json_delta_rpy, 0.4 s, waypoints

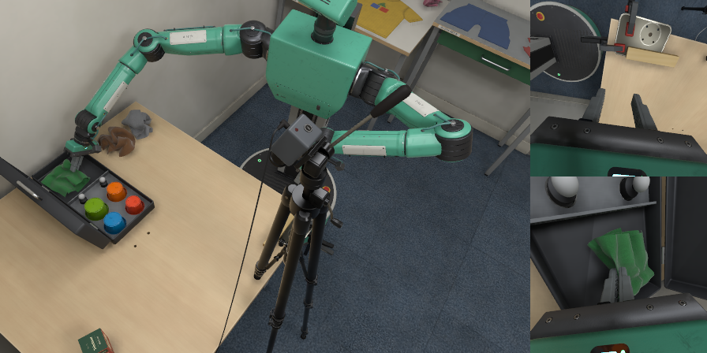R 688 -700 58, 56 -10 -82, 81 -13 57, 3. L 413 127 246, 2 -17 -98, 99 -12 4, 43. Base. Camera 1292 260 1418, -56 -17 -81, -43 90 11

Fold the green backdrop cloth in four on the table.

{"right": {"position": {"x": -15.0, "y": 2.4, "z": -15.4}, "rotation": {"roll": 0.0, "pitch": 0.1, "yaw": 0.0}, "grip": 0.04}, "left": {"position": {"x": -0.1, "y": 0.0, "z": 0.0}, "rotation": {"roll": -0.1, "pitch": 0.0, "yaw": 0.0}}, "base": {"forward": -0.2, "left": 0.1, "turn_left": 0.0}}
